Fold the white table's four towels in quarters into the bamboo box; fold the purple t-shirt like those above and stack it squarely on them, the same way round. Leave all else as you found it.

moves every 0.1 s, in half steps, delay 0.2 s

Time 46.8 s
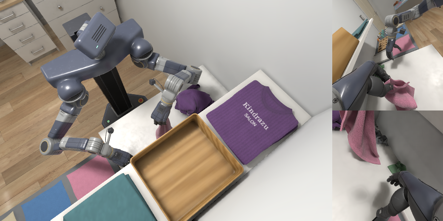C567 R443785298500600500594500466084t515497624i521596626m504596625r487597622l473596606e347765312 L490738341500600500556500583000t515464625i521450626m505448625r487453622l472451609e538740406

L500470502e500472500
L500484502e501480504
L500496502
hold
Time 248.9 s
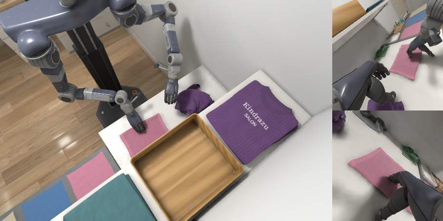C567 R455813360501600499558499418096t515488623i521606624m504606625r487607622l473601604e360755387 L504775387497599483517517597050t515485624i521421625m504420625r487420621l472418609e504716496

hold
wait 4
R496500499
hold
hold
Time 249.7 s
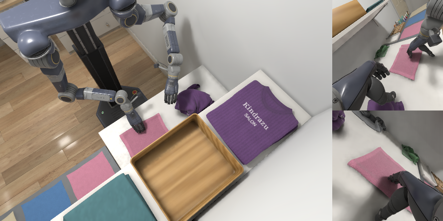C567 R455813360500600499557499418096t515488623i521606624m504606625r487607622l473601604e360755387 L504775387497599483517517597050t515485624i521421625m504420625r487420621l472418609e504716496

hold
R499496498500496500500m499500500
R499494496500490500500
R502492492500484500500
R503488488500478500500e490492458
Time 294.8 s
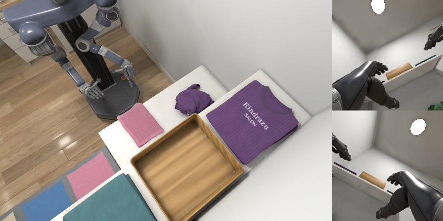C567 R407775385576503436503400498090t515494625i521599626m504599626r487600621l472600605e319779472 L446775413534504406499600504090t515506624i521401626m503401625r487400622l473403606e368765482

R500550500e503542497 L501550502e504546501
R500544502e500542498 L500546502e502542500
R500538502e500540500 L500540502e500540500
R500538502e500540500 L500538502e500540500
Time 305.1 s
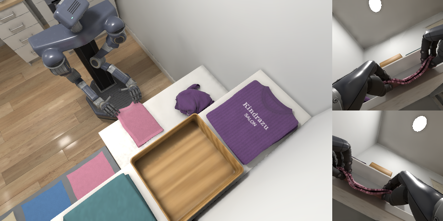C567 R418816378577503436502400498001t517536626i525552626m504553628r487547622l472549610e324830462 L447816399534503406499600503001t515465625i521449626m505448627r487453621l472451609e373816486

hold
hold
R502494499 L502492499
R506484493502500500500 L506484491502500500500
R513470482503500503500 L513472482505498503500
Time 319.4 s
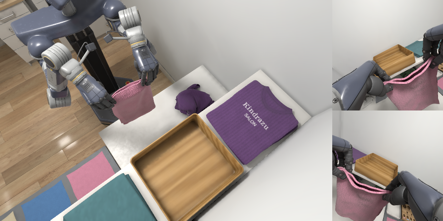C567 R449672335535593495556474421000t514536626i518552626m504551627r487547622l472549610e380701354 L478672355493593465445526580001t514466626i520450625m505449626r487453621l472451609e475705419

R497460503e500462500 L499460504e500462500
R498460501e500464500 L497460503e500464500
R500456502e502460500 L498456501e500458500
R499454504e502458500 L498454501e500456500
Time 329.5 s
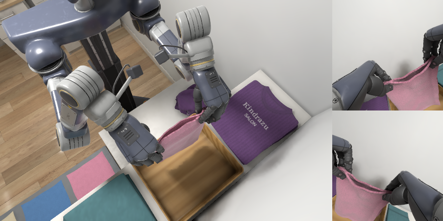C567 R495627279535593494556474421000t514536626i518552626m504551627r487547622l472549610e425653298 L524627299493593465446526580001t514466626i520450625m505449626r487453621l472451609e522657364

R501546496 L500546498
R501544496 L503544497
R503542495501498502500 L503542497501500502500
R506540491 L506542493503500503500
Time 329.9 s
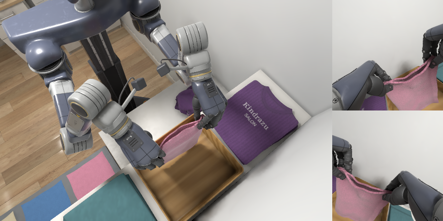C567 R496638278535593495556475421000t514536626i518552626m504551627r487547622l472549610e424662297 L525637298493594465446525580001t514466626i520450625m505449626r487453621l472451609e522667364

R509540488503500503500 L509540488503500503500
R513538481505500503500 L513538481505500503500
R516536475505500503500 L516536475507500504500
R519534474505500503500e501510502 L519534474505500503500
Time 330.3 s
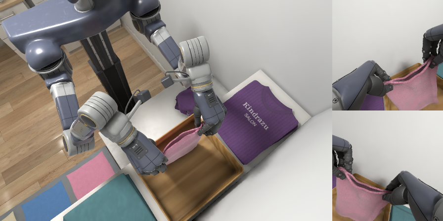C567 R498648274533594498557478421000t514536626i518552626m504551627r487547622l472549610e423670297 L527648295490594468445521581001t514466626i520450625m505449626r487453621l472451609e522675366

R518534476505500503500e500504500 L517534473505500503500
R518532476505500503500 L518534476505500503500
R517532473505502503500 L516532475505500503500
R519532474505500503500 L519530474503498503500
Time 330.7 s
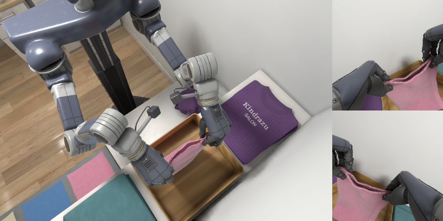C567 R503656268530595502558484420000t514536626i518552626m504551627r487547622l472549610e423672298 L532656289487595473445516582001t514466626i520450625m505449626r487453621l472451609e522677366

R519532474505500503500 L519532472503498503500
R519530474505500503500 L519532472505500503500
R519530472503500503500 L519530474505500503500
R519530472503500503500 L517530473505500503500
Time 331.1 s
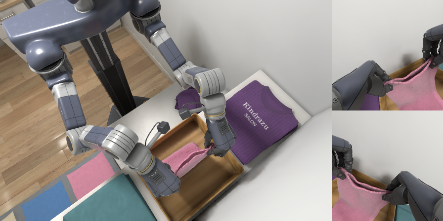C567 R507663262527596507558489419000t514536626i518552626m504551627r487547622l472549610e425672299 L536664282485596477444511582001t514466626i520450625m505449626r487453621l472451609e521677366

R519532474505500503500 L517532473503500503500
R516532475505500503500 L519532474503500503500
R517530473503500503500 L519532474505500503500
R519530474503502503500 L519530474505500503500
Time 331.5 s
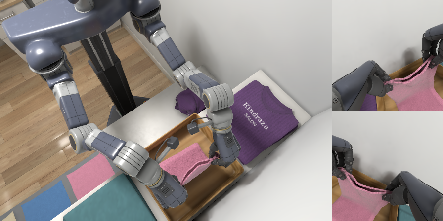C567 R512671255524596510558494419000t514536626i518552626m504551627r487547622l472549610e428671300 L541671275482596480444506582001t514466626i520450625m505449626r487453621l472451609e521675365

R518530476503502503500 L518530476503500503500
R516528477503500503500 L515528479503500503500
R513524481504500501500 L513524482
R509516488 L507516487502498500500
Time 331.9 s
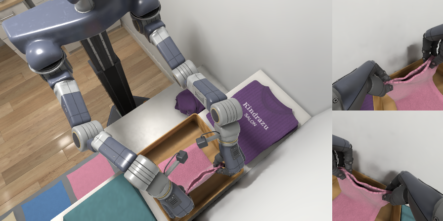C567 R516677250522597513558498419000t514536626i518552626m504551627r487547622l472549610e431669301 L545677270480597484444502583001t514466626i520450625m505449626r487453621l472451609e520672363

R503508495500500500500 L503508495
L500502500500500500500
R497498503 L499500504
hold
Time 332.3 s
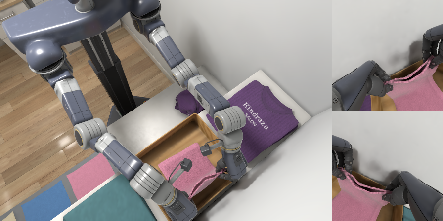C567 R518681247521597515558500419000t514536626i518552626m504551627r487547622l472549610e434666303 L547681267479597485443500582001t514466626i520450625m505449626r487453621l472451609e519668362

hold
hold
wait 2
R497498505 L497498505
hold
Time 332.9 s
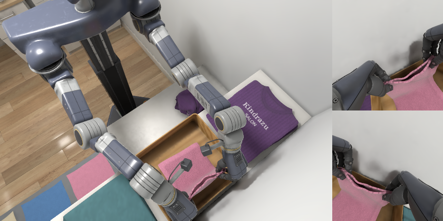C567 R518681247521597514558499419000t514536626i518552626m504551627r487547622l472549610e434666303 L547681267479597485443500582001t514466626i520450625m505449626r487453621l472451609e519668362

hold
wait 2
R496500509 L496502507
R493502513 L493504513498500500500
R487508519498502500500 L489508520497502497500
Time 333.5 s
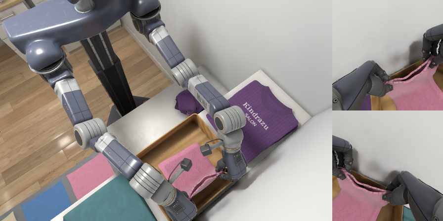C567 R518681247521597514558499419000t514536626i518552626m504551627r487547622l472549610e433667302 L547681267479597485443500582001t514466626i520450625m505449626r487453621l472451609e519668362

R483512527497502497500 L486510525497502497500
R482514533495502497500 L485514529495502497500
R479518534495504497500 L482518531495504497500
R481520536495504497500e471546499 L482520533495504497500
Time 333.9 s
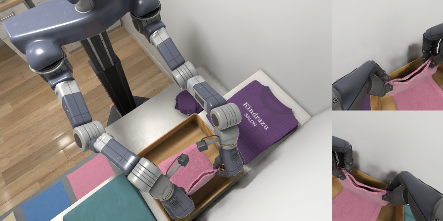C567 R515683251523597512557497418000t514536626i518552626m504551627r487547622l472549610e429676301 L545683271480597483444504583001t514466626i520450625m505449626r487453621l472451609e520679365

R481520535495502497500 L482520533495504497500
R481520535495502497500 L482522531495504497500e504542524
R482522533497502497500 L485522529
R482524531497502497500 L485522529496502499500
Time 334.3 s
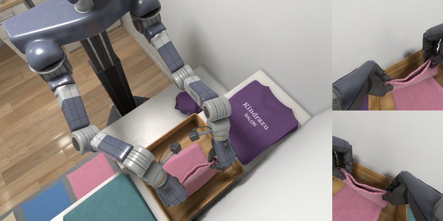C567 R511687258526596507555491417000t514536626i518552626m504551627r487547622l472549610e422687302 L541688277483596479447509584001t514466626i520450625m505449626r487453621l472451609e520691371

R482524531 L483524529496504499500
R482524531498502500500 L485526527
R482524531498504500500 L485526527499502498500
R482526531498502500500 L485526527497502497500
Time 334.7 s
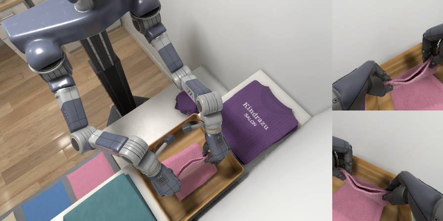C567 R507693264528596504553488416000t514536626i518552626m504551627r487547622l472549610e418695304 L537693283484596476449512585001t514466626i520450625m505449626r487453621l472451609e519700376

R483528529496502499500 L486526525498504500500
R485528527 L486528525498504500500
R485530527498502500500 L488528524
R486530525 L488530522498502500500
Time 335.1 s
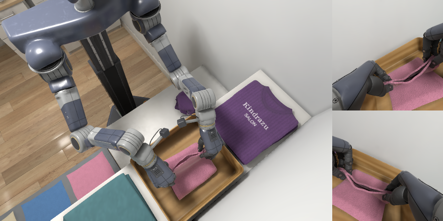C567 R504699270529596501551485415000t514536626i518552626m504551627r487547622l472549610e414703308 L534699288484596475451515586001t514466626i520450625m505449626r487453621l472451609e517708381

R488530524500502500500 L488530522
R489528520 L489528520500502500500
R489526518500502500500 L490524514
R493518513 L493518511
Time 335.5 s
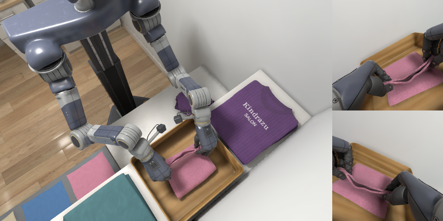C567 R501705275530596500550485415000t514536626i518552626m504551627r487547622l472549610e411708311 L532706292485595474452516586001t514466626i520450625m505449626r487453621l472451609e515713385

R496510507 L496512507
R497504503
hold
hold
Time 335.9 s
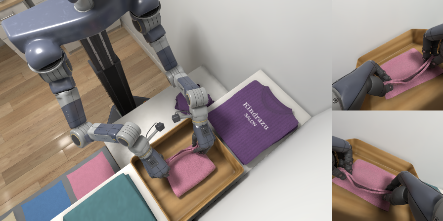C567 R500710277530596500549485414000t514536626i518552626m504551627r487547622l472549610e410712313 L531710294485595474452516586001t514466626i520450625m505449626r487453621l472451609e513716388

hold
hold
hold
R500500502
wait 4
Rt503522492i502489496m500494497r500502500l500503500 Lt503478492i500508496m500505497r500498501l500498500
Rt502510496i502498498m500500498r500507500l500505500 L497500503t502489497i500498500m499499499r500493501l499494500
Rt501502498i502504499m500505498r500508500l500509500 Lt501496498i500493500m499495499r500492500l501493500
Rt501501498i501504499m500505499r500508500 Lt501496498i500490501m500495499r500492500l501494500
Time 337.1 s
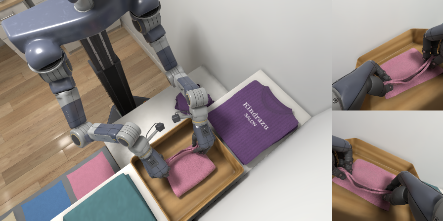C567 R500710277529596500549485414001t514536626i519552626m504552627r487548622l472550609e409712314 L531710294485595474452516586002t514466626i521451625m505448626r487452622l472450609e513716388

Ri501503499m500504499l500505500 Li500491500l500495500
Ri501502500 Lt501498499i500496498m500498500l500496500
Lt501498500i500501499
Rt500498499i500502500m500502500r500502500l500503500 Lt501501500i500501500m500497500r500498500l500497500
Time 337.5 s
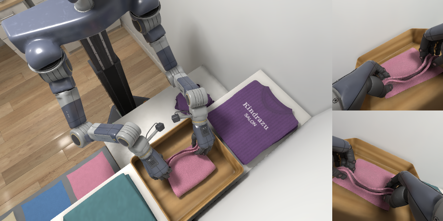C567 R500710277529596500549485414006t515536624i521557625m504557625r487557622l472558609e409712314 L531710294484595474452516586007t515463624i521440626m504443625r487443622l472442609e513716388

Rt500498500 L499498504t501502500m500497500
Rt500496500i500503500m500503500r500504500l500505500 Lt501505500i500498500m500496500r500496500l500496500
R497498503t500497501m500503501 Lt500504500
Lm500499500
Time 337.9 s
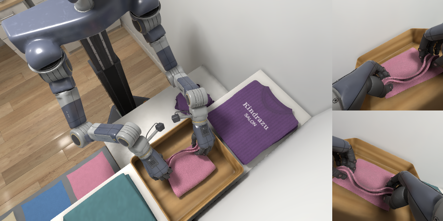C567 R500710277529596500549485414010t515535624i521559625m504559625r487559622l472561609e409712314 L531710295484595474452516586009t516465624i521441626m504440625r487441622l472439609e513716389

hold
Rt500497500i500503500m500502500r500503500l500502500 L497498503t499503500i500497500m500498500r500497500l500497500
R499498504
Rt500498500
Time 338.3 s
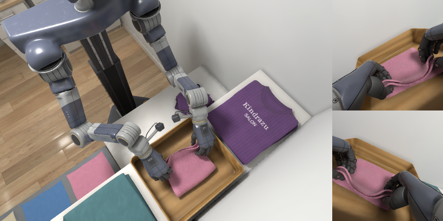C567 R500710277529596500549485414015t515532625i521561625m504562626r487562622l472564609e409712314 L531710295484595474452516586014t516468624i521439625m504438625r487438622l473436609e513716389

hold
Rt500498500i500502500m500503500r500503500l500503500 Lt500502500i500497500m500497500r500497500l500498500
R497500503i500502500
Rt500498500r500502500 L497498503i500498500l500498500
hold
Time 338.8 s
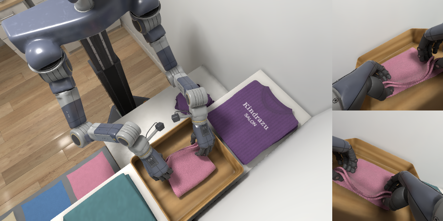C567 R500710277529596500549485414022t515528624i521565625m504566625r487566622l472568609e409712314 L531710295484595474452516586022t515472624i521434625m504434625r487434622l473432609e513716389

Rt500497500i500503500m500503500r500503500l500503500 Lt500504500i500497500m500497500r500497500l500497500
R497498503t500497500 L499500504l500497500
hold
L497498503
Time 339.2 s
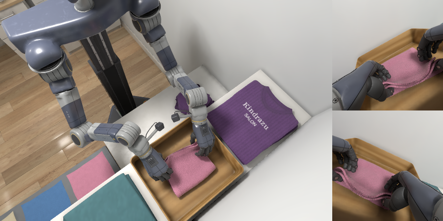C567 R500710278529596500549485414028t515526624i521568625m504568625r487569622l472571609e409712314 L530710295484595474452516586028t515475624i521431625m504431625r487431622l473429609e513717389

Rt500497500i500503500m500503500r500503500l500503500 Lt500503500i500497500m500497500r500497500l500497500
R497498503 L497498503
Rt500497500i500503500m500503500r500503500l500503500 Lt500504500i500496500m500496500r500496500l500496500
R497496505t500496500i500504500m500504500r500503500l500504500 L499496504t501504500i500497500m500497500r500497500l500496500
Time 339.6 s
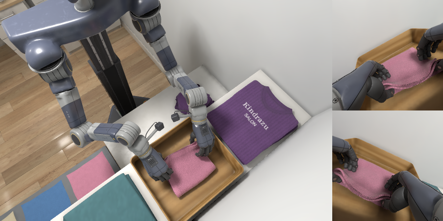C567 R499710278529596500549485414032t515524624i521570625m504570625r487571622l472573609e409712314 L530710295484595474452516586033t514477624i521429625m504429625r487429622l473427609e513717389

Rr500503500 L497496505t501504500i500496500m500496500r500496500l500496500
R497496505t500495500i500505500m500505500r500505500l500505500 L497496505t500504500i500496500m500496500r500496500l500496500
R497496505m500503500r500503500l500503500 L497496505t500504500i500496500m500496500r500496500l500496500
R497496505t501494500i500505500m500505500r500505500l500505500 L497496505t500505500i500496500m500496500r500496500l500495500
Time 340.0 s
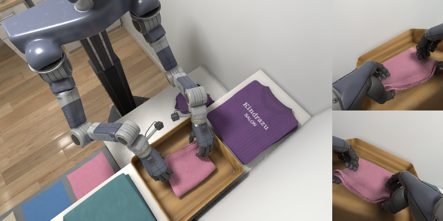C567 R499709278529596500549485414040t514520624i521574625m504575626r487575622l472577610e409712314 L530710296484595474452516586042t515481624i521425625m504425625r487424622l472422609e513717389

Li500497500m500497500l500497500
L497498503
Rt500499500
hold
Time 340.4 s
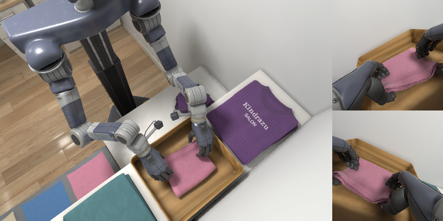C567 R499709279529596500549485414052t515513624i521580625m504580626r487581622l472583610e409712314 L530709296484595474452516586052t515487624i521420625m504420625r487420622l472417609e513717389

L500498502
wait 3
L500498502
hold
hold
R497496503t500497500i500503500m500503500r500503500l500503500 Lt500503500i500497500m500497500r500497500l500497500
Rt500496500i500504500m500504500r500504500l500504500 L497496503t500504500i500496500m500496500r500496500l500496500
R499494504t500495500i500505500m500505500r500505500l500504500 Lt500505500i500495500m500495500r500495500l500495500
L497496503
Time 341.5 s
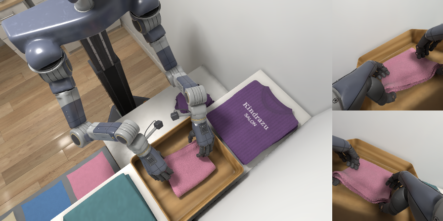C567 R499709279529596500549485414055t515512624i521581625m504582626r487582622l472585610e409712314 L530709296484595474452516586055t515488624i521419625m504418625r487418622l472415609e513717389

R498496501t500496500i500504500m500504500r500504500l501502500 Lt500504500i500496500m500496500r500496500l501499500
R498496501l501503499e498494493 L499496504l500498499
Rt500495500i499505500m500505500r500505500l500505498 L497494503t500505500i500495500m500495500r500495500l500496499
R497496503 Lt500503500i500497500m500497500
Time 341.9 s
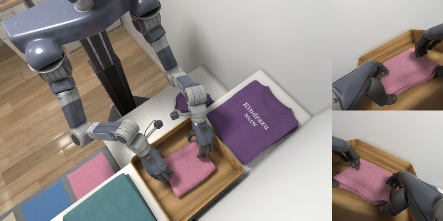C567 R499708279529596500549485414066t515507624i522587625m503587626r487588622l473589609e409712313 L530708297484595474452516586065t515493624i521413625m504413625r487413622l473411609e513717389

R497496503t500495500i500505500m501505500r500505500l500504498 L498496501t500505500i500495500m500495500r500495500l500496499
R497494503l500502500 L499494504l500497499
R499492504m500502500l501500500 L499490504
R499484504 L500484502
